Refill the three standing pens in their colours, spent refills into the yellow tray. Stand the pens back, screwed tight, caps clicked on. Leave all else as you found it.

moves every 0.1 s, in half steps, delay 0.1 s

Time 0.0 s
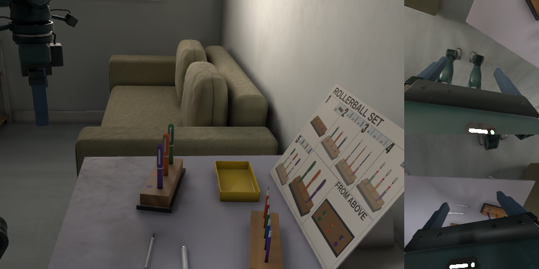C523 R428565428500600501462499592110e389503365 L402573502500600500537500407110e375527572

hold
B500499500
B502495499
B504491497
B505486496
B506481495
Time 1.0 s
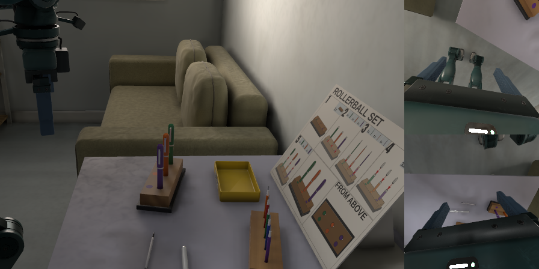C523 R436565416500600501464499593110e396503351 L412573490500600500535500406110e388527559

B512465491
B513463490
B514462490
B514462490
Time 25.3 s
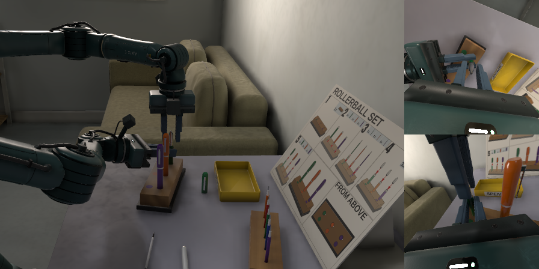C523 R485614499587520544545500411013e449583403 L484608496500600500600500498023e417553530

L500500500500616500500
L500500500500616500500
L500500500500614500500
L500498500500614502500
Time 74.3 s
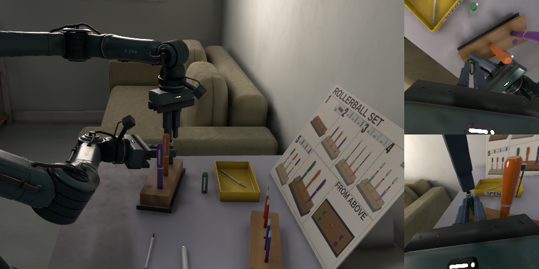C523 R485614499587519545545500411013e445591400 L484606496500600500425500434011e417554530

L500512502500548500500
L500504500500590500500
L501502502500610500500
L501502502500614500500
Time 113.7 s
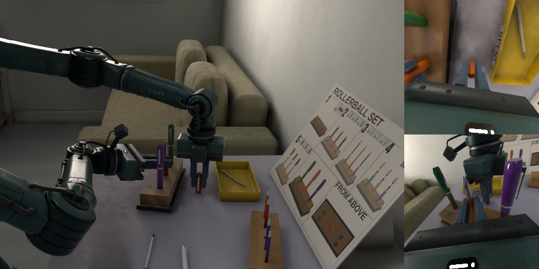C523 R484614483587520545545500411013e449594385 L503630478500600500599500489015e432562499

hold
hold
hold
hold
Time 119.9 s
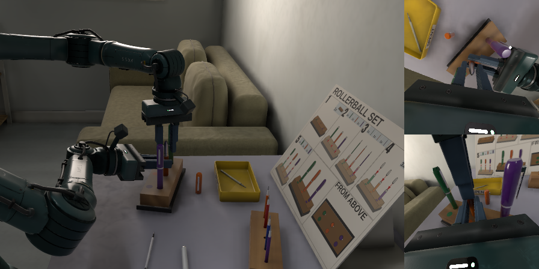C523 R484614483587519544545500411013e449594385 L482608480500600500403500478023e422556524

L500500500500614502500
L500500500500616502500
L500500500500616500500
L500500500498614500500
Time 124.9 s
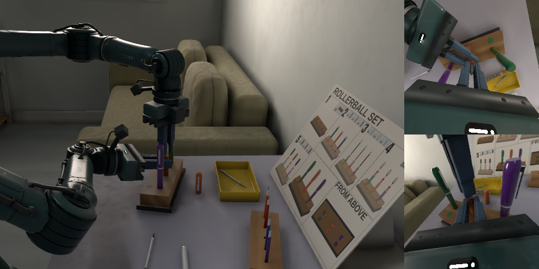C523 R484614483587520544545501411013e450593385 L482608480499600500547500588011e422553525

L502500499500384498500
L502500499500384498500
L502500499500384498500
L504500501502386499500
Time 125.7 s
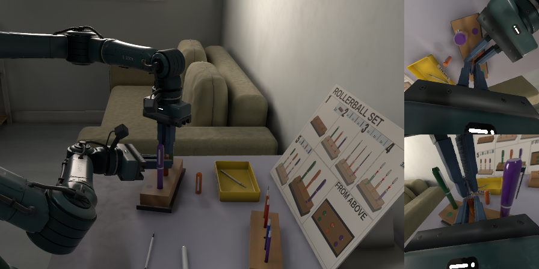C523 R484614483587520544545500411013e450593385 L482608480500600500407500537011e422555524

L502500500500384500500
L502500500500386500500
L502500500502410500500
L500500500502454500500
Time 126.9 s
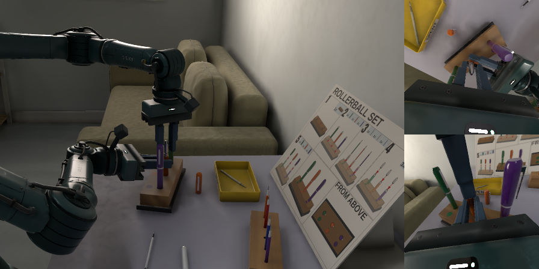C523 R484614483587519545545500411013e450593385 L482608480500600500415500448023e422555524

L500500500500524500500
L500500500500570500500
L500500500500602500500
L500500500500614500500
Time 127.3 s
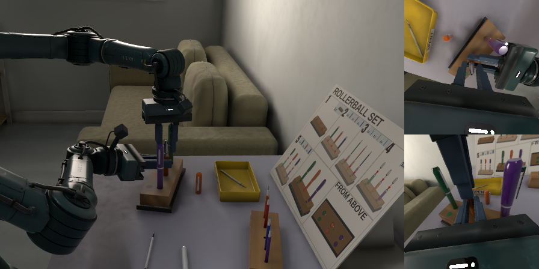C523 R484614483587519544545500411013e450593385 L482608480500600500401500487023e422555524

L500500500500616500500
L500500500500614500500
L500500500500614500500
L500500500500616500500
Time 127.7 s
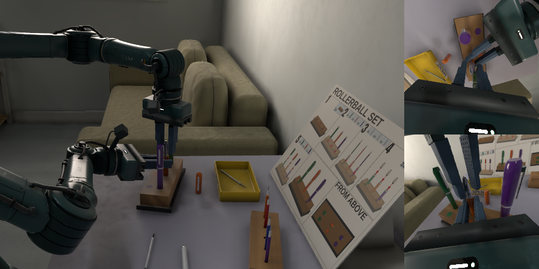C523 R484614483587519544545500411013e450593385 L482608480500600501424500565023e422554524

L500500500500616502500
L500500500500616502500
L500500500498614500500
L500500500498614500500
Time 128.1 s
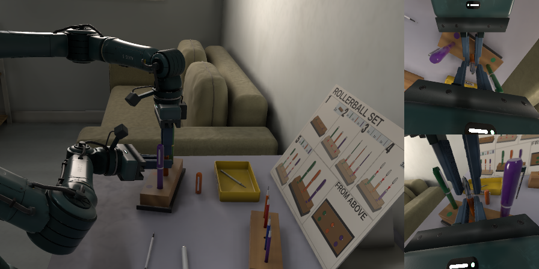C523 R484614483587519545545500411013e450593385 L482608480500600500498500600023e422553524

L500500500500616500500
L500500500500616500500
L500500500500614500500
L500500500500614500500
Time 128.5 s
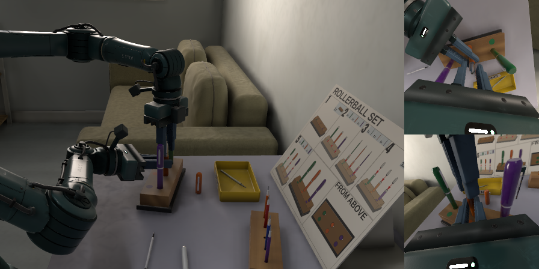C523 R484614483587519545545500411013e450593385 L482608480500600500573500569023e422553525

L500500498500616502500
L500498500500616502500
L500498500500614500500
L500500500498614500500
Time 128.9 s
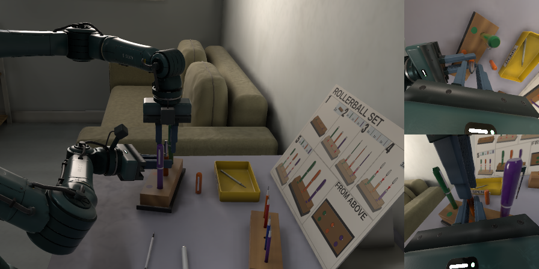C523 R484614483587519545545500411013e450593385 L482608480500600501600500492023e422552524

L500502500498616500500
L500500500500616502500
L500500500500614500500
L500500500500614500500
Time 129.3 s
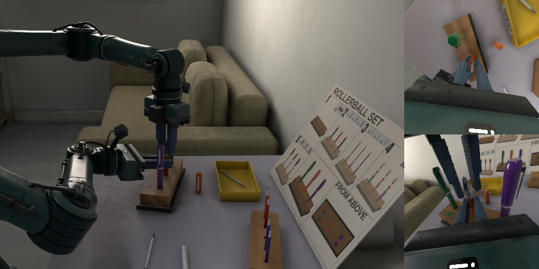C523 R484614483587519545545500411013e450593385 L482608480500600500561500421023e422552525

L500500502500616500500
L500500500500616500500
L500500498500590500500
L500500500500546500500
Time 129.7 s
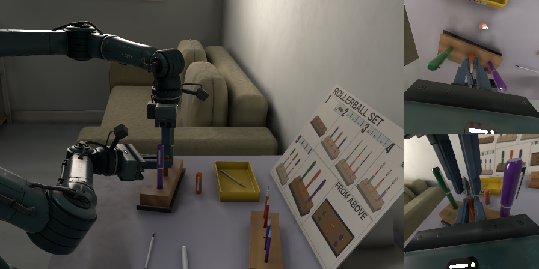C523 R484614483587519545545500411013e450593385 L482608480500600500488500401023e422552525

hold
hold
hold
L500500500500498500477
hold
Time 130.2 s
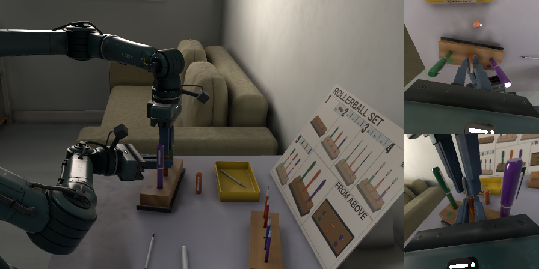C523 R484614483587519545545500411013e450593385 L482608480500600500483500402022e422552525

hold
hold
hold
hold
L500500498500476500500
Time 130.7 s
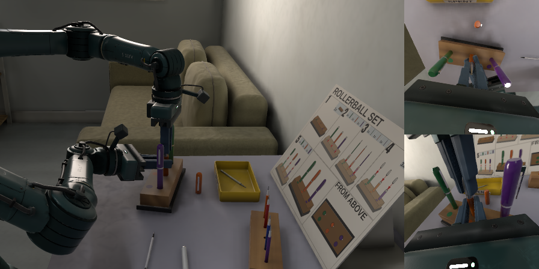C523 R484614483587519545545500411013e450593385 L482608480500600500483500401011e422552525

L500500498500432500500
L500500498500398500500
L500500498500388500500
L500500498500386500500
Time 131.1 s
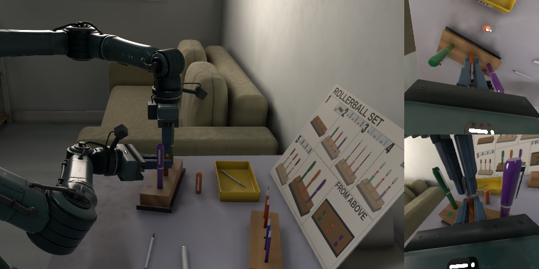C523 R484614483587519545545501411013e450594385 L482608480500600500535500406011e422552525

L500500498500384500500
L500500498500384500500
L500500498500384498500
L500500498500386498500e502496499
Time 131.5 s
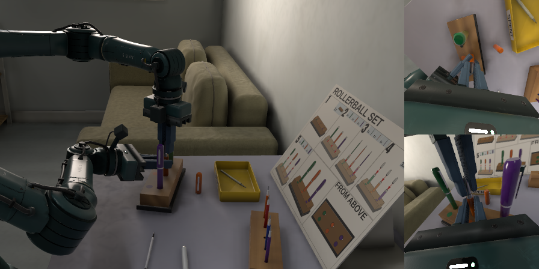C523 R484614483587519545545501411013e450594385 L482608480499600500593501463011e422553525

L500500498500386500500
L500500498500386500500
L500500498502384499500
L502500499502384499500
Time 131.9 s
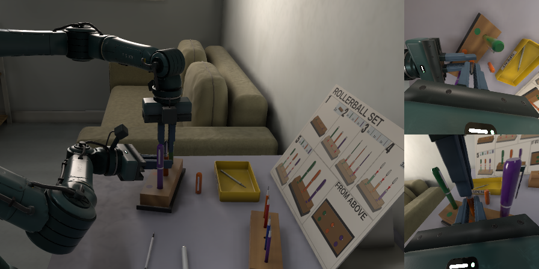C523 R484614483587519544545501411013e449593385 L482608480500600500590500544011e422553525

L502500499500386500500
L502500499500386498500
L502500499500384498500
L502500499500384498500
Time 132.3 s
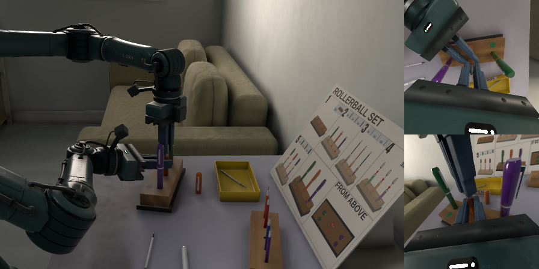C523 R484614483587520544545501411013e449593385 L482608480499600500528500596011e422553524

L502500499500384498500
L502500499500384498500
L502500500500384498500
L502500500502386499500
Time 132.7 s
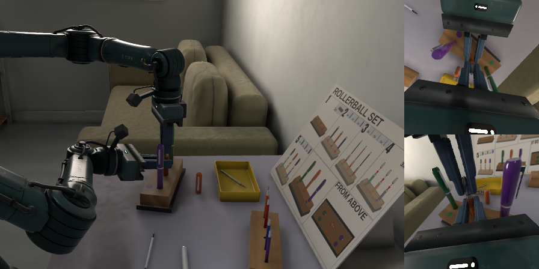C523 R484614483587519544545501411013e449593385 L482608480500600500447500585011e421555525

L502500500502386500500e503500497
L502500500502384500500
L502500500502384499500
L502500500502384499500
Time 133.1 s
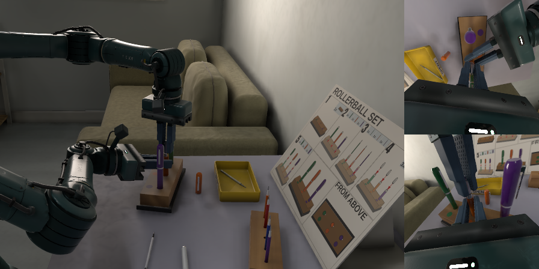C523 R484614483587520544545500411013e450593385 L482608480499600500401499517011e422555524

L502500500500386500500
L502500500500410500500
L500500500500454500500
hold
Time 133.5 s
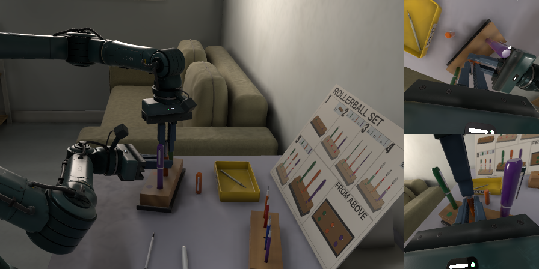C523 R484614483587520544545500411013e450593385 L482608480499600500414500449011e422556524

hold
L500500500500500500512
hold
hold
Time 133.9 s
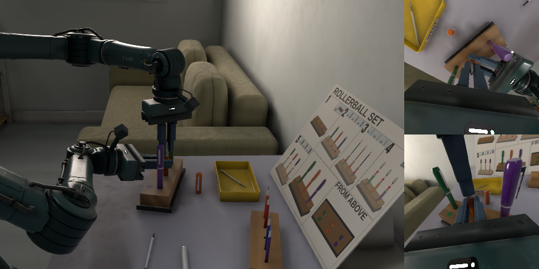C523 R484614483587519545545500411013e450593385 L482608480500600500415500447018e422556524

hold
L500500500500508500500
L500500500500548500500
L500500500500590500500
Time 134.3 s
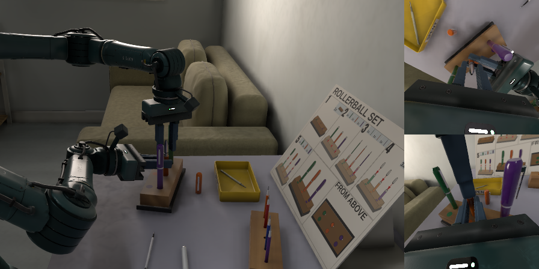C523 R484614483587519544545500411013e450593385 L482608480500600500412500452023e422556524

L500500500500610500500
L500500500500614500500
L500500500500614500500
L500500500500616500500
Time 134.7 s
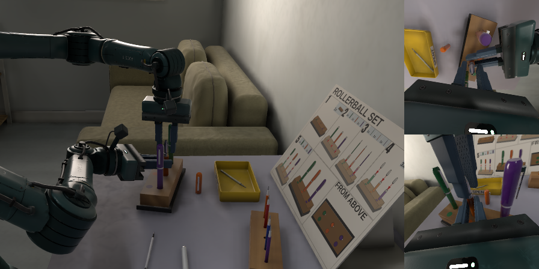C523 R484614483587519544545500411013e450593385 L482608480500600501404500529023e422555524

L500500500498616500500
L500500500498614501500
L500500500500614500500
L500500500500616500500
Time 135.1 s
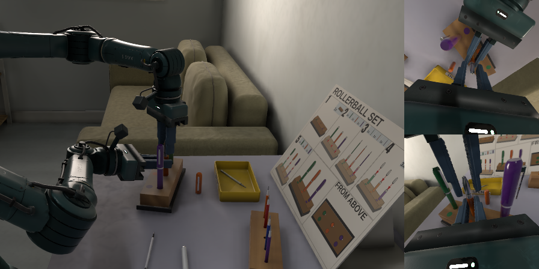C523 R484614483587519544545500411013e450593385 L482608480499600500457500590023e422554524

L500500500500616500500
L500500500500614500500
L500500498500616500500
L500500500500616500500
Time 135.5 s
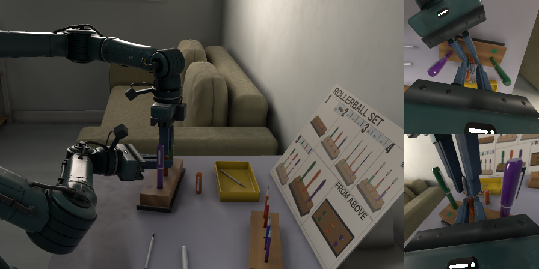C523 R484614483587519545545500411013e450593385 L482608480500600500538500592023e422553524

L500500500500616502500
L500500500500614502500
L500500500500614500500
L500500500498616500500
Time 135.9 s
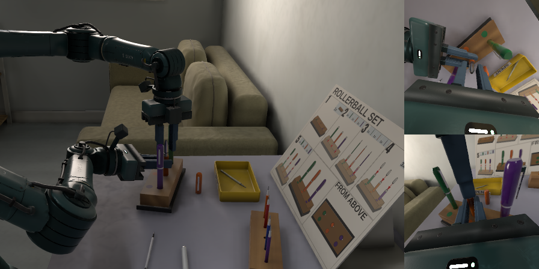C523 R484614483587519545545500411013e450593385 L482608480500600501594500533023e422553524

L500500500498616500500
L502500500500614500500
L500500500500614500500
L500500500500616502500
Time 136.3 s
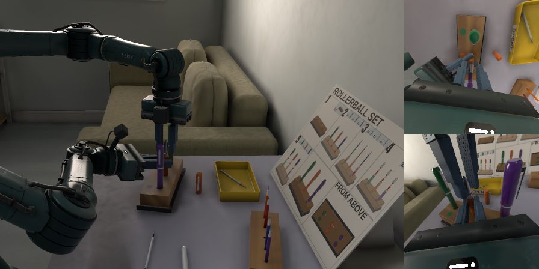C523 R484614483587519545545500411013e450593385 L482608480500600500588500452023e422552525

L500500500500616502500
L500500498500614500500
L500500500500614500500
L500500500500608500500
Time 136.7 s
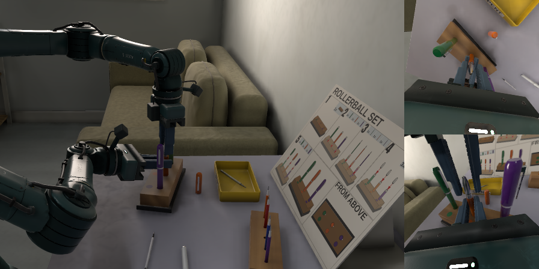C523 R484614483587519545545500411013e450593385 L482608480500600500524500403023e422552524

L500500500500570500500
hold
hold
hold
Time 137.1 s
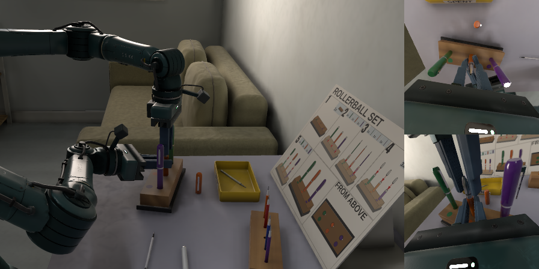C523 R484614483587519545545500411013e450593385 L482608480500600500483500402023e422552525

L500500500500500500477
hold
hold
hold
hold
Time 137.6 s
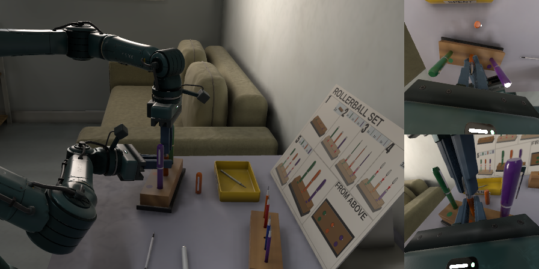C523 R484614483587519544545500411013e450593385 L482608480500600500482500402011e422552525

hold
L500500500500476500500
L500500500500436500500
L500500500500406500500
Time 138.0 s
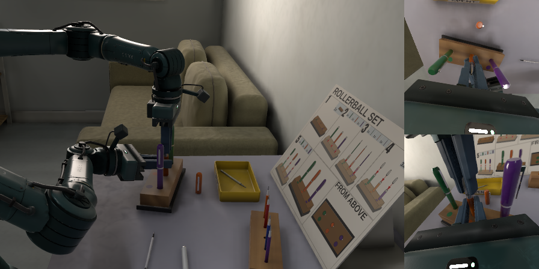C523 R484614483587519545545500411013e450593385 L482608480500600500503500400011e422552525

L499500498500396500500
L499500498500394500500
L500500498500396500500e500494500
L500500498500396500500
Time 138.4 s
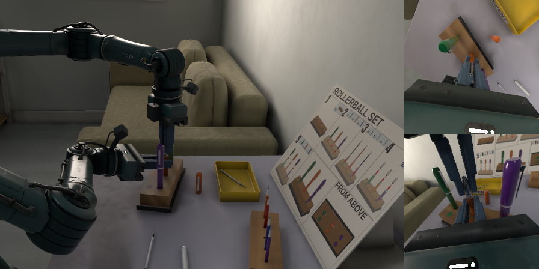C523 R484614483588519545545501411013e449593385 L482608480500600500571500430011e422552525

L500500498500394500500
L500500498500394498500
L500500498500394498500
L500500498500394500500
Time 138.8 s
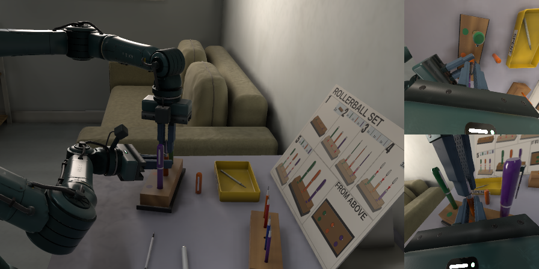C523 R484614483587519544545501411013e449593385 L482608480500600500600500499011e422552525

L501500496500394500500
L501500496500394498500
L503500497500394498500
L502500499500394500500
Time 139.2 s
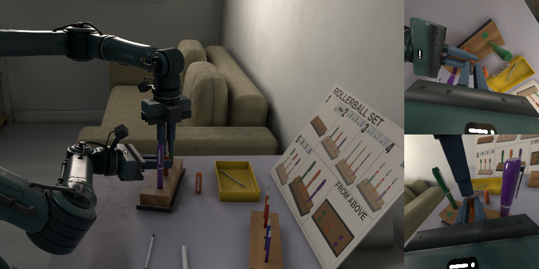C523 R484614483587519544545501411013e450593385 L482608480500600500572500569011e422553525

L502500499500394500500
L502500499500394498500
L502500499502394499500
L502500499502394499500
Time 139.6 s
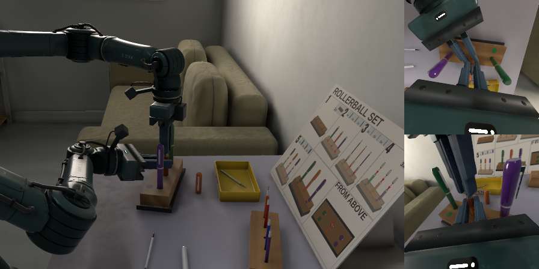C523 R484614483587520544545501411013e450593385 L482607480499600500504500600011e422553525

L504500499500394498500
L504500501500394498500
L504500501500394498500
L504500501502394499500
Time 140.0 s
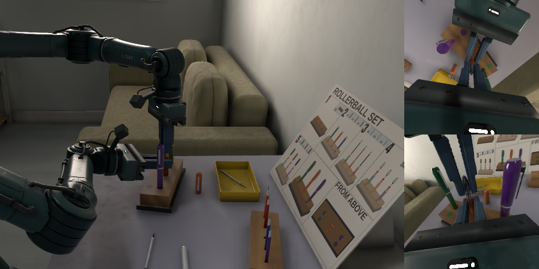C523 R484614483587520544545501411013e450593385 L482607480500600500433500574011e422554525

L502500500502394499500
L502498500500392500500
L502498500500390500500
L502496500500388500500
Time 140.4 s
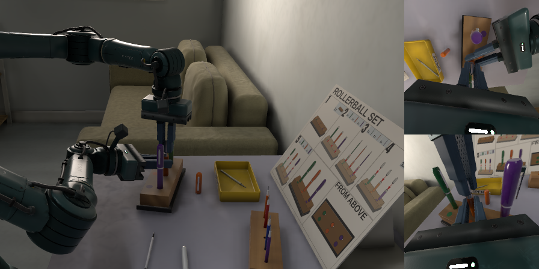C523 R484614483587520544545500411013e450593385 L482607480499600500400499505011e422555524

L502496500502388499500e500496500
L500496500500412500500
L498498500500456500500
L500500502500488500500
